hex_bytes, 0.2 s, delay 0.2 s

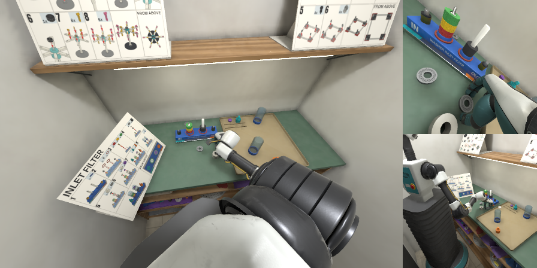R 106 705 494, 0 100 0, -17 0 99, 43, tips 14 13 124, 24 70 125, 7 72 125, -10 42 60, -22 40 55. Base. Head -38 50. Camera 720, 0 77 64, 100 0 0

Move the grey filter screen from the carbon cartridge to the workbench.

7FF80078580080080072F7FB80C80080080F7FA8008008007F47FF8147FE7FF812800800800800800
